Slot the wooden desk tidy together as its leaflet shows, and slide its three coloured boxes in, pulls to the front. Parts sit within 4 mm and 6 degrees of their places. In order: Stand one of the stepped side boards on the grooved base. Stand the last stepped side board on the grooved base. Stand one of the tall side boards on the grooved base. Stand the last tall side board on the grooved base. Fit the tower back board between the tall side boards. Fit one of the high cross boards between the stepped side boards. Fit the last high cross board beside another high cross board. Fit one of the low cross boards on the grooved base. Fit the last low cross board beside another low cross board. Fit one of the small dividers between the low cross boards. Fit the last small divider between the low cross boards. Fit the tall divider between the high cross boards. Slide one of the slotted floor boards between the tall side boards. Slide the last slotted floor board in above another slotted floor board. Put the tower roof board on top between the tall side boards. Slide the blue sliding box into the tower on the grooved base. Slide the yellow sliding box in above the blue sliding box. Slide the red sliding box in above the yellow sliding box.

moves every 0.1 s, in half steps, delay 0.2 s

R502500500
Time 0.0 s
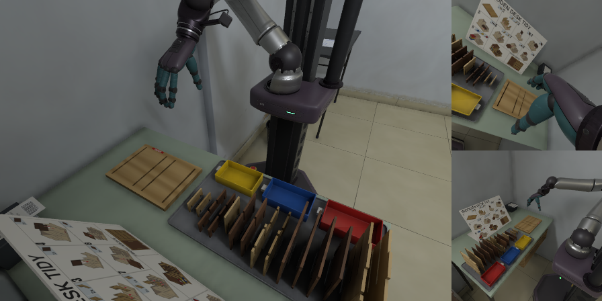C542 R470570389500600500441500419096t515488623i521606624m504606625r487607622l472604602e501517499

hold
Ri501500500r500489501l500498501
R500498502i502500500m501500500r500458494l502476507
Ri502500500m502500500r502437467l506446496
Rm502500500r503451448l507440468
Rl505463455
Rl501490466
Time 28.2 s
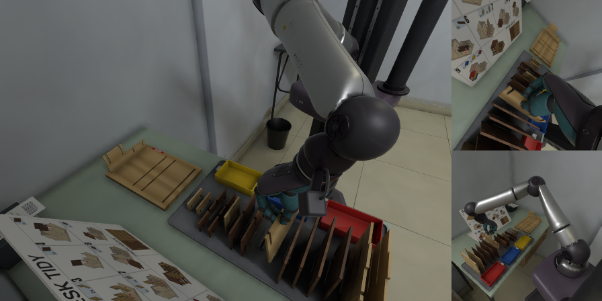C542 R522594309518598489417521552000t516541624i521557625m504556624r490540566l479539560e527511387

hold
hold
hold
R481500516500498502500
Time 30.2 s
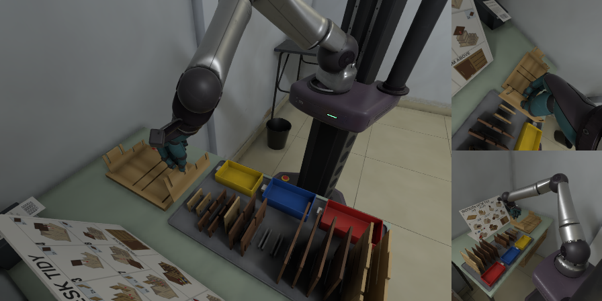C542 R462599352511599497413511549000t516541624i521557625m504556624r490540566l479539560e513512418

R390518581503498505500
R390518581503498505500e477534529
R392518581505498505500e475540527
R399522575505498505500e474546523
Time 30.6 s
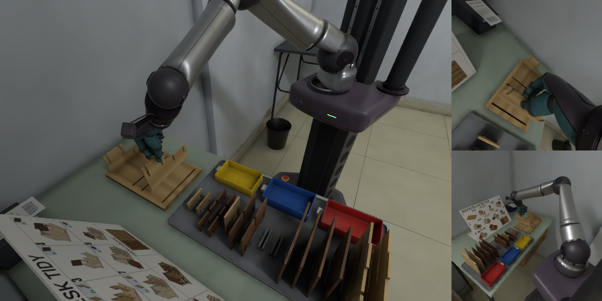C542 R443603364509600499413508548000t516541624i521557625m504556624r490540566l479539560e510516423

R411530564
R436540547503498504500
R461548530
R483536516
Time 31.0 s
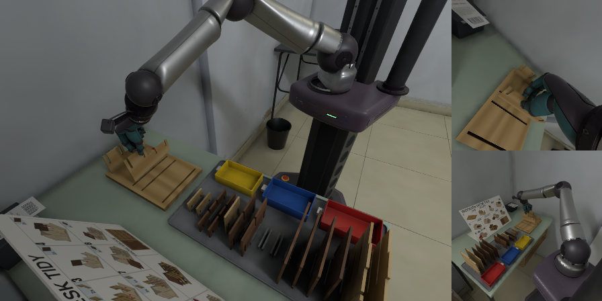C542 R429607375507600502412506547000t516541624i521557625m504556624r490540566l479539560e507522426

R495520505
R500506502
hold
hold
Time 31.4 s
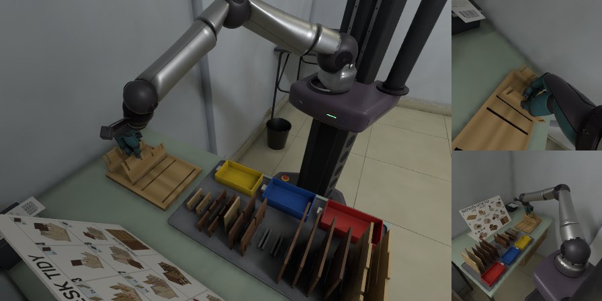C542 R425612377507600502412505547000t516541624i521557625m504556624r490540566l479539560e505526426

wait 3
R504496499
hold
hold
R502498500
hold
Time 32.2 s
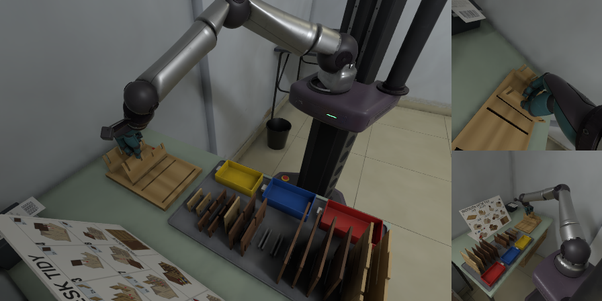C542 R426612377507600502412505547000t516541624i521557625m504556624r490540566l479539560e505526426

hold
R502504500
R502508502500500502500
R500510502
R500510502
R502506500
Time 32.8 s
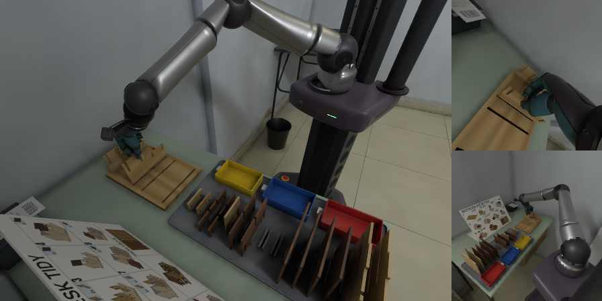C542 R426613377506600502412504547000t516541624i521557625m504556624r490540566l479539560e505526426

hold
R504500499
R506500499
R506500499
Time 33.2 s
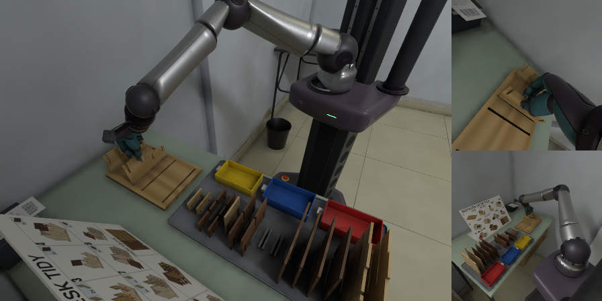C542 R426615377506600502412504547000t516541624i521557625m504556624r490540566l479539560e504527425

R506500499
hold
hold
R500500502
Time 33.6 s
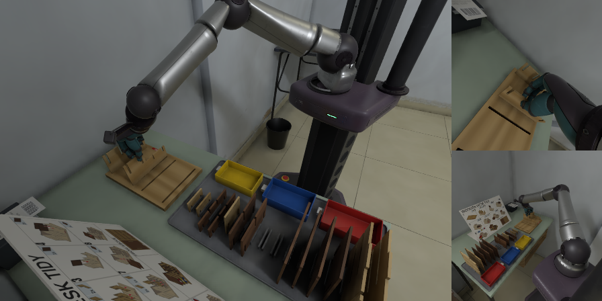C542 R426615377506600502412504547000t516541624i521557625m504556624r490540566l479539560e504527425

R498500502
R498502500
R498504500498500502500
R500506500496500503500
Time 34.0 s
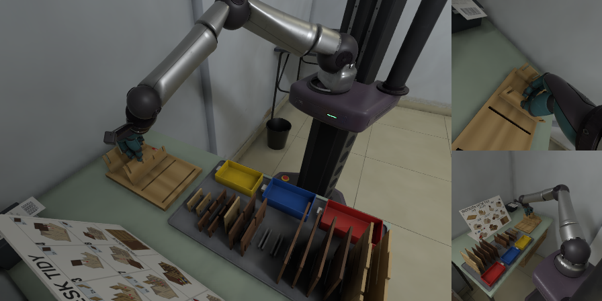C542 R426615377506600502412504547000t516541624i521557625m504556624r490540566l479539560e504527425

R503506504495500503500
R503506505495500503500
R505506507495500503500
R505506505
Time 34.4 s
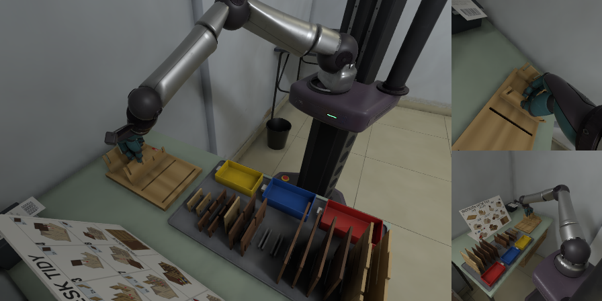C542 R426616377504600500412504547000t516541624i521557625m504556624r490540566l479539560e504527426

R505504503496500503500
hold
hold
hold
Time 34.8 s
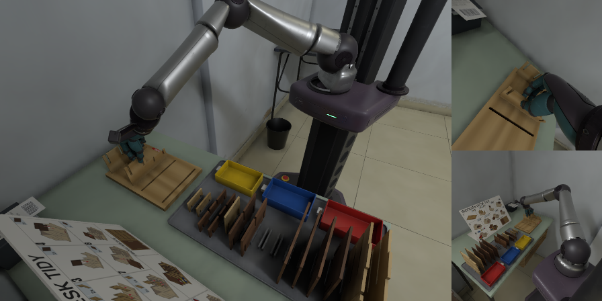C542 R426617377503600498411503546000t516541624i521557625m504556624r490540566l479539560e505526427

Rt498494500i500503500m500503500
Rt499495500
Rt499495500i499503500m500503500
Rt499495500i500503500m500503500
Rt499498500m500501501
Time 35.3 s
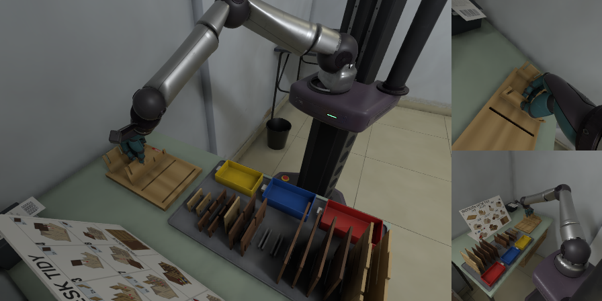C542 R426618377503600498411503546007t515537624i521559625m504558624r490540566l479539560e505526428

Rt499500500i500501500m500499501
hold
hold
Rt500501500i500499500
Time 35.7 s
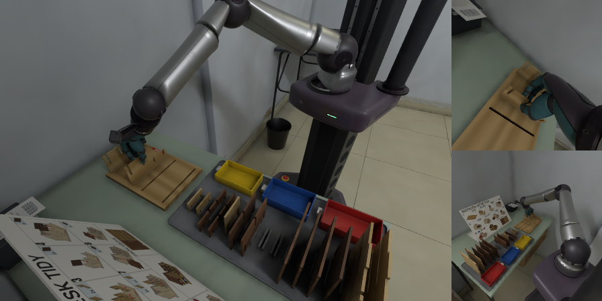C542 R426618377503600498411503546011t514534624i521561625m504559625r490540566l479539560e505526428

hold
hold
R502474502t501497500i503501500m502503500e502496508
R504446499
R515414493
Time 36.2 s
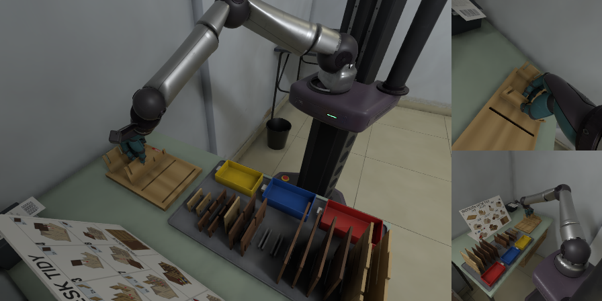C542 R426617377503600498411503546010t514535624i522561625m504559625r490540566l479539560e505526428

R533400481
R562416463e529444494
R589444446e527450484
R609472432502502500500e526458475
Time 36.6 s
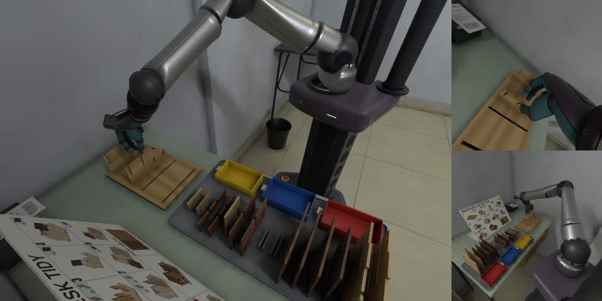C542 R430603375502600498412503547014t514532624i524562625m506561625r490540566l479539560e509518429

R616486428e524464467
R620492427e523468461
R620494427500502500500e522472459
R620496427e522478455
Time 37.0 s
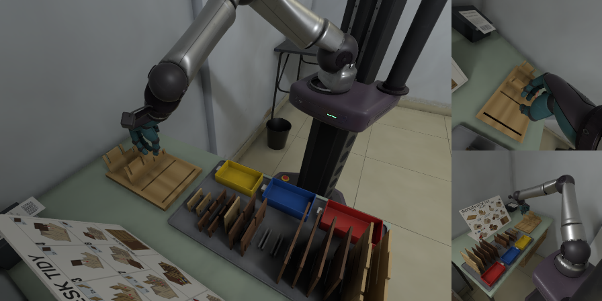C542 R448599363502600498412503547014t514532624i524562625m506561625r490540566l479539560e513511424

R620496427500502500500e521482449
R620496427e520486447
R620496427502502500500e519490443
R620496427e519494439
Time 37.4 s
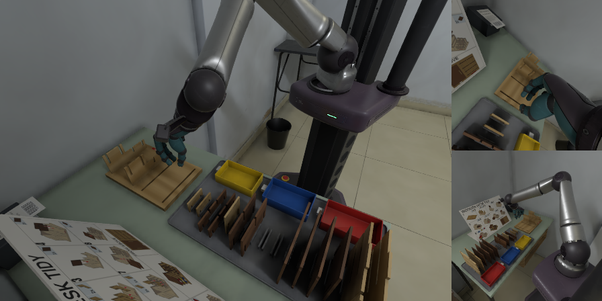C542 R468599351502600498412502548014t514532624i524562625m506561625r490540566l479539560e517507417

R620496427500502500500e518498435
R618496428500502500500e519500433
R618496428500502500500e521504431
R621496429500502500500e524508426
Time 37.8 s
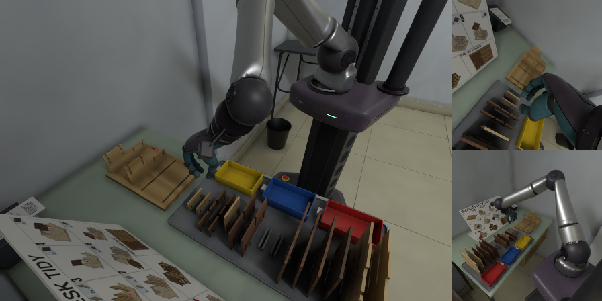C542 R485598340501600499413502549014t514532624i524562625m506561625r490540566l479539560e519506409

R621496429500502500500e526512424
R621496429500502500500e529516421
R618494428502502500500e533518418
R618494428e537522417
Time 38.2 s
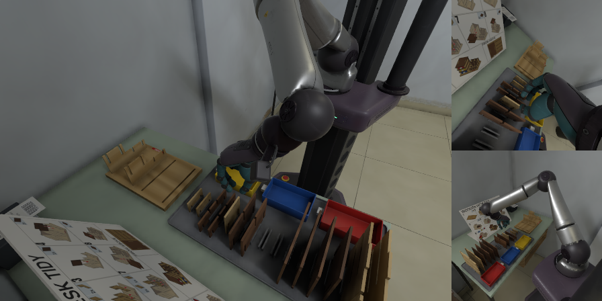C542 R507598326501600499414501550014t514532624i524562625m506561625r490540566l479539560e524508395

R618496428500502500500e541524417
R619496430500502500500e547526417
R619496430e551530417
R619496430500502500500e561530415
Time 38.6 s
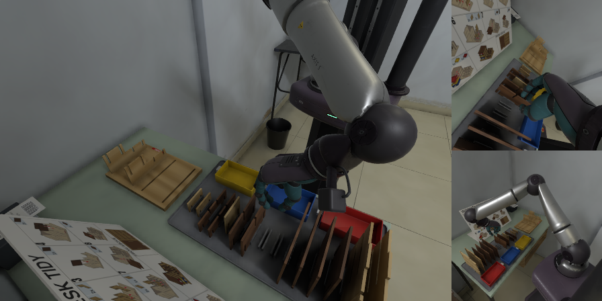C542 R526597314501600500414501551014t514532624i524562625m506561625r490540566l479539560e531511381

R619496430500502500500e577520417
R619496430500502500500e596512420
R615496432500502500500e605510424
R599500442500502500500e595512436
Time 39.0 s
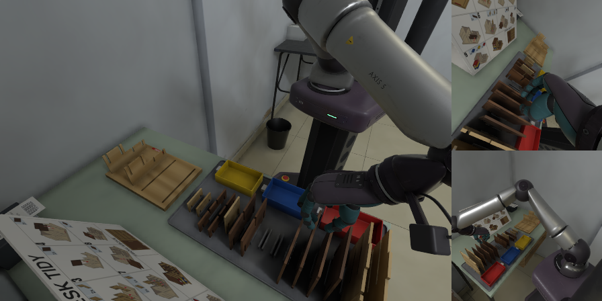C542 R545597302500600500415500553014t514532624i524562625m506561625r490540566l479539560e542515368

R577504456e578512452
R546506475e551510472
R522502489498500500500e526506487
Re509502494
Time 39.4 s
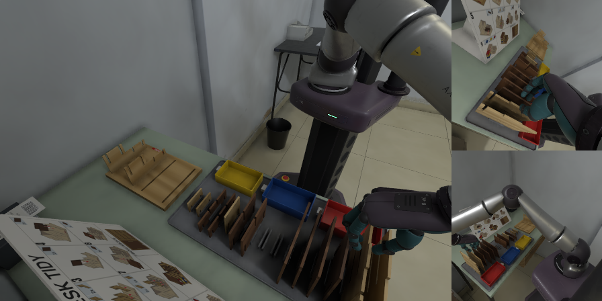C542 R559598293500600501415500553014t514532624i524562625m506561625r490540566l479539560e556516359

hold
hold
hold
hold
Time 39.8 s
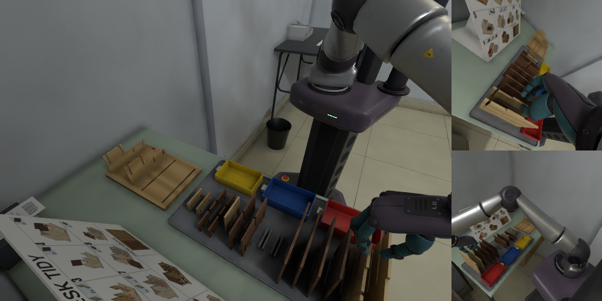C542 R560598293500600500415500553014t514532624i524562625m506561625r490540566l479539560e557516359

hold
R499498504
hold
R499498504
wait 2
R498510502
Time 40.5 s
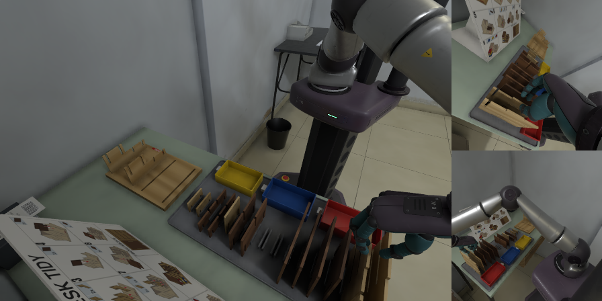C542 R560598293500600500415500553014t514532624i524562625m506561625r490540566l479539560e557516359

R498522502
R498530502
R500528502
R500524502
R501520504
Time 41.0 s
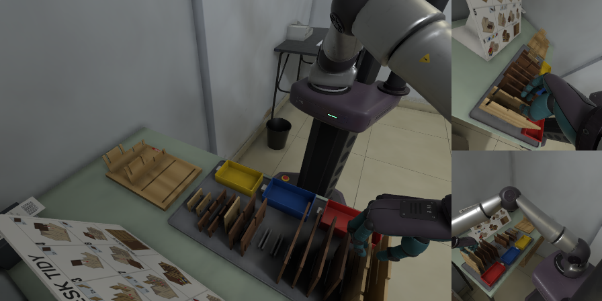C542 R560601293500600500415500553014t514532624i524562625m506561625r490540566l479539560e557518358

hold
R501506504
hold
hold
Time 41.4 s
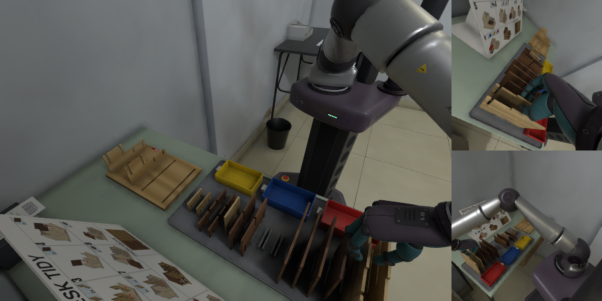C542 R560605293500600500415500553014t514532624i524562625m506561625r490540566l479539560e557519357

hold
Rt500503501i498497500m499497500
Rt501505500m499496499
Rt501506500m499496499
Rt502508499i499496500m499495499
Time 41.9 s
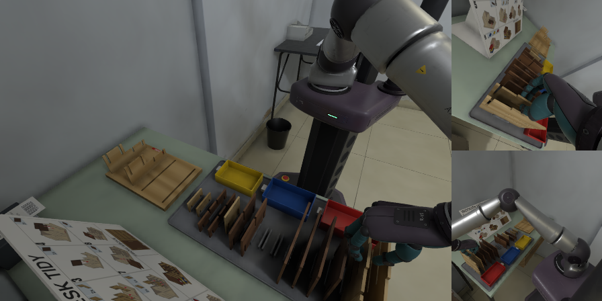C542 R560605293500600500415500553011t514534625i523560625m505560625r490540566l479539560e557519357

Ri499496499m499496499
Rt501507499i499495499m500495499
Rt501510497i500494498m500495498
R500498502t501512496i500494498m500494497
